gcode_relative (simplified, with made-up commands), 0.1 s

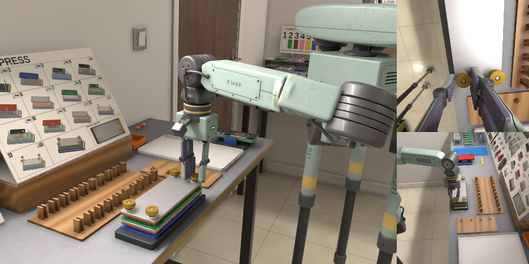R 564 -119 935, 0 0 -100, 40 -92 0, 26. Base. Camera 1034 572 1306, -54 -78 -31, -83 56 3

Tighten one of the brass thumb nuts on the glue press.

G91 G1 X0.0 Y-0.4 Z0.1 A-0.2 B0.0 C-11.3 S12.0
